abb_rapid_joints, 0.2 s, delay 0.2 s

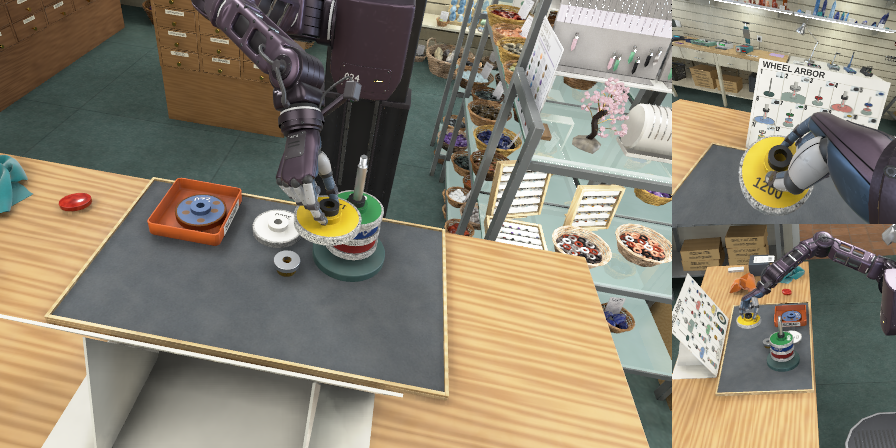R joints 114 22 -116 77 86 -40 86, 660 -9 219, 12 50 -86, 97 -23 0, 20, tips 13 17 104, 13 62 105, 5 38 53, -8 35 48, -18 34 43. Torso joints 655. Base. Camera 1192 36 661, -75 -4 -66, -14 99 10
MoveAbsJ [114.4,22.4,-116.2,76.8,86.4,-40.3,86.4], vmax, fine, tool0;
g_MoveTo 20.4;
Set_thumb [12.8,16.6,104.4];
Set_index [13.1,61.5,105.4];
Set_middle [5.2,37.7,52.7];
Set_ring [-7.9,34.8,47.8];
Set_little [-17.9,33.9,43.5];
Set_torso [655.5];
Set_base [0.0,0.0,0.0];

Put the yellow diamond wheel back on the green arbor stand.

MoveAbsJ [123.3,27.3,-111.7,88.1,94.4,-45.2,80.5], vmax, fine, tool0;
g_MoveTo 5.2;
Set_thumb [14.8,35.8,99.9];
Set_index [15.5,40.7,99.4];
Set_ring [-8.9,35.9,46.7];
Set_little [-17.9,34.9,42.5];
Set_base [0.0,0.1,0.0];
